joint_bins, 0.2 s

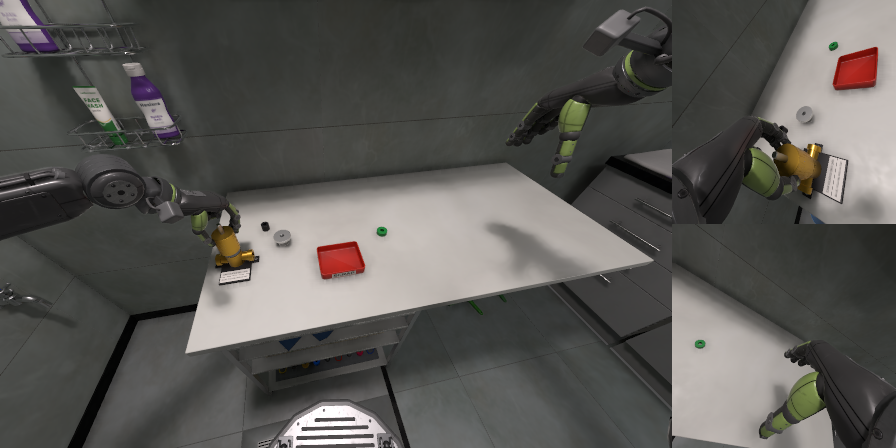R joints 101 66 -59 98 -99 98 -151, 475 -364 306, 0 0 -100, 100 0 0, 96, tips 15 -12 123, 21 106 124, 4 106 125, -13 107 122, -28 104 102. L joints 123 67 -124 112 94 -45 9, 476 257 111, 0 1 -100, -82 57 0, 40, tips 15 -17 124, 24 -73 125, 7 -72 125, -10 -42 56, -22 -42 51. Torso joints 303. Camera 105 -2 492, 72 -1 -69, -2 -100 0

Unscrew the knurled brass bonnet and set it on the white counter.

128 128 128 128 128 128 128 255 128 128 128 128 128 128 128 128 128 128 128 128 128 128 128 136 127 129 132 118 119 156 67 128 128 128 128 128 128 128 128 128 128 128 128 128 128 128 128
